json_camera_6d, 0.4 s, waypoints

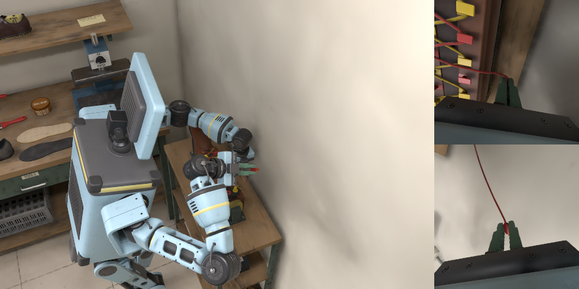R 116 85 1413, 86 6 50, 1 -100 10, 11. L 107 120 1938, 0 69 72, 93 -27 26, 2. Base. Camera 1617, 0 -69 -73
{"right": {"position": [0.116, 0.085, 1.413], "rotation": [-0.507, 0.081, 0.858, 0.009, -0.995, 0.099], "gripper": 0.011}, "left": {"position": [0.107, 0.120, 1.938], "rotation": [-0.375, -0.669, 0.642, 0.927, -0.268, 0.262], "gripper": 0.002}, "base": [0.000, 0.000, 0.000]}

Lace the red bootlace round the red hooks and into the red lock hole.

{"right": {"position": [0.118, 0.073, 1.392], "rotation": [-0.472, 0.104, 0.875, -0.035, -0.994, 0.099], "gripper": 0.000}, "left": {"position": [0.102, 0.149, 1.896], "rotation": [-0.375, -0.669, 0.642, 0.927, -0.269, 0.261], "gripper": 0.000}, "base": [0.000, 0.000, 0.000]}
